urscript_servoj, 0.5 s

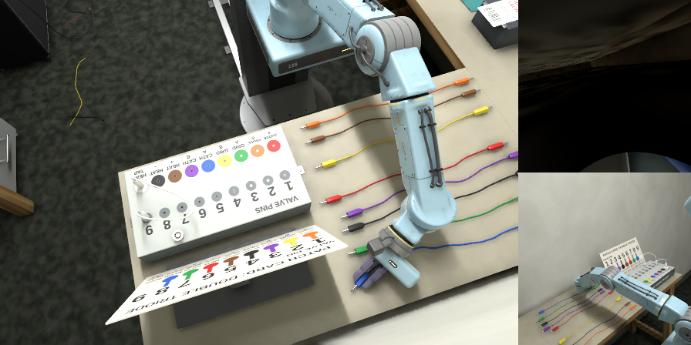R joints -7 72 -12 52 -78 60 -86, 819 -125 13, 37 -78 -50, 91 42 1, 13. Torso joints 453. Camera 871 -313 780, -42 7 -91, 30 95 -7
servoj([-0.1186, 1.2591, -0.2098, 0.9034, -1.3617, 1.0408, -1.5018])
rq_move(208)
set_torso([0.453])

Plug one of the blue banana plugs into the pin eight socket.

servoj([-0.1527, 1.1286, -0.2104, 0.9491, -1.3292, 1.1058, -1.6137])
rq_move(255)
